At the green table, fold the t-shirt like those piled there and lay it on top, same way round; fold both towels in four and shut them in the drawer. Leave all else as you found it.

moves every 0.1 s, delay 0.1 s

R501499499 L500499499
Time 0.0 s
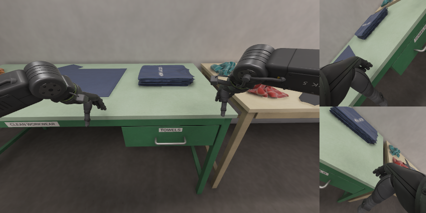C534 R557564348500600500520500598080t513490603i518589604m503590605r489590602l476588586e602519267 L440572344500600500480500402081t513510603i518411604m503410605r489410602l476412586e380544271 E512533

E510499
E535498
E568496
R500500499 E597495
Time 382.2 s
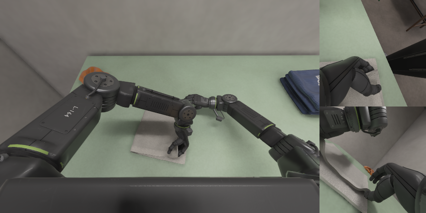C557 R536643341434574511427433513028t513519604i518560605m504560605r490560602l477561592e601598270 L515640281437553443430429512029t513481604i518440605m504440605r489440602l477438591e457573309 E500557

R512498497 L522498491e516519490
R513498497 L523498490e519515490
R513498497 L523499490
R512498497 L523499490
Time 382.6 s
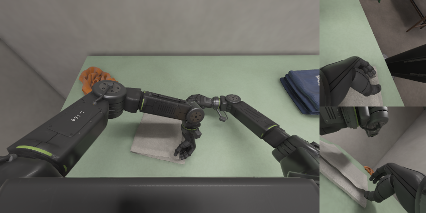C557 R540642340434574511427433513028t513519604i518560605m504560605r490560602l477561592e603597269 L522640278437552443430429512029t513481604i518440605m504440605r489440602l477438591e461578306 E500557

R511497497 L521498492
R510496497 L519497493
R509492497 L516492494
R508487497 L514486496
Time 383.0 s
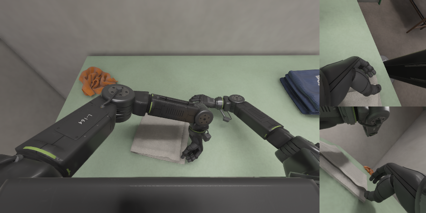C557 R543642340434574511427433513028t513519604i518560605m504560605r490560602l477561592e604596269 L529640276437552443430429512029t513481604i518440605m504440605r489440602l477438591e468580304 E500557

R508479497e508496493 L512476496e511484503
R508471498 L510467497e510475507
R507465498 L509459497e509468509
R506462498 L508457497e506465509
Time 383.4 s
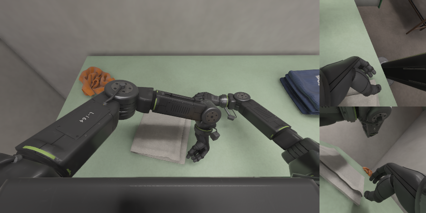C557 R546635339434574511427433513028t513519604i518560605m504560605r490560602l477561592e607595266 L533632275437553443430429512029t513481604i518440605m504440605r489440602l477438591e471576304 E500557

R504471498 L505467498
R502482498 L502480498
L500491499
hold
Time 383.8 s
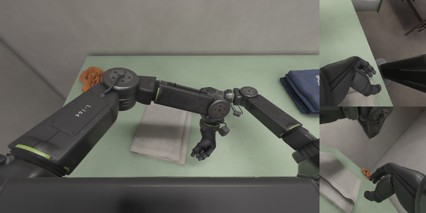C557 R548627339434574511427433513028t513519604i518560605m504560605r490560602l477561592e611590265 L535622275437553443430429512029t513481604i518440605m504440605r489440602l477438591e473567307 E500557

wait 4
R498500499 L498499499
hold
hold
R498499499
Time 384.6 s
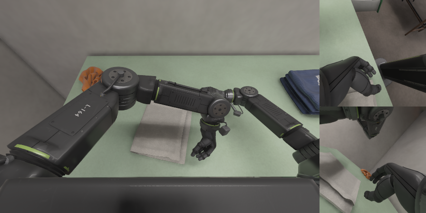C557 R548626339434574511427433513028t513519604i518560605m504560605r490560602l477561592e611590265 L535622275437553443430429512029t513481604i518440605m504440605r489440602l477438591e473566307 E500557

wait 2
B497503496
B488510483
B476521466
B467530452
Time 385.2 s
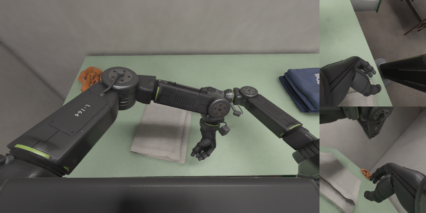C558 R547627338434574510427433513028t513519604i518560605m504560605r490560602l477561592e610590263 L534622274437552442430429512029t513481604i518440605m504440605r489440602l477438591e472566305 E500557

B462535445
B461535445
B466531452
B476522465
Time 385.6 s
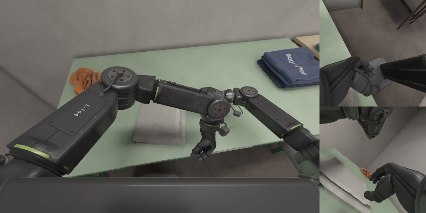C557 R547626339434574511427433512028t513519604i518560605m504560605r490560602l477561592e611590266 L534622275437553443430429511029t513481604i518440605m504440605r489440602l477438591e472566308 E500557

R501502503500500500500 B488511482
hold
hold
hold
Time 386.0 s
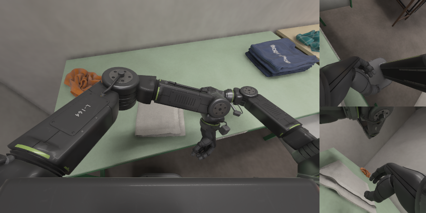C557 R548626340434574511427433512028t513519604i518560605m504560605r490560602l477561592e612591266 L535622276437553443430429512029t513481604i518440605m504440605r489440602l477438591e474567308 E500557

hold
hold
hold
hold
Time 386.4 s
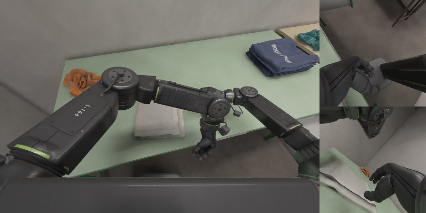C557 R547626339434574511427433512028t513519604i518560605m504560605r490560602l477561592e611590265 L535622275437553443430429512029t513481604i518440605m504440605r489440602l477438591e472566307 E500557

hold
hold
hold
R497498497499505497500t500499500i500501500r500501500l500501500 L484496506503496498500t500501500i500498500m500499500r500498500l500498500
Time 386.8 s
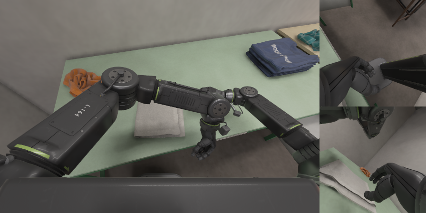C557 R547626339434574511427433512028t513519604i518560605m504560605r490560602l477561592e611590265 L535622275437553443430429512029t513481604i518440605m504440605r489440602l477438591e472566307 E500557

R495497495497510494500t500493500i500507500m499506500r500507500l500506500 L470492513506491496500t500507500i500493500m500493500r500493500l500493500
R494496494495514492500t500488500i500512500m499512500r500512500l500513500 L458490519508488495500t500513500i500488500m500488500r500488500l500487500e442479518
R492496494495515491500t500488500i500512500m500512500r500512500l500512500 L454489521508487494500t500512500i500488500m500488500r500488500e439469516
R492496494495516490500 L454489522509486494500l500493500e440469511
